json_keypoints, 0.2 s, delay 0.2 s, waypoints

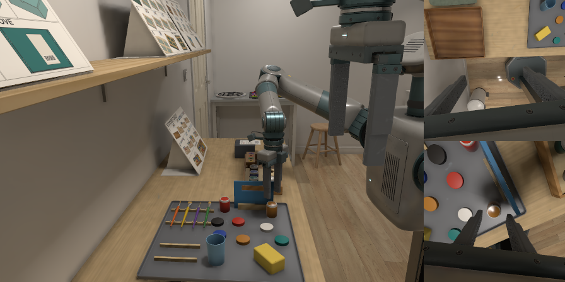R 412 -192 100, 0 0 -100, -67 -74 0, 53. L 395 396 476, 0 0 -100, 0 -100 0, 128. Base. Camera 594 861 627, 3 -95 -30, -100 -2 -4
{"right": {"points": [412.3, -192.4, 220.2, 437.1, -164.8, 100.3, 387.7, -218.9, 100.1]}, "left": {"points": [395.3, 396.1, 596.3, 395.1, 321.9, 476.4, 395.1, 469.9, 476.3]}, "base": [0.0, 0.0, 0.000]}

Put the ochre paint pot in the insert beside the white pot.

{"right": {"points": [412.3, -189.6, 183.4, 436.8, -162.4, 63.4, 387.5, -216.7, 63.4]}, "left": {"points": [395.1, 396.6, 596.2, 395.0, 322.5, 476.2, 395.0, 470.5, 476.1]}, "base": [-0.2, 0.1, 0.000]}
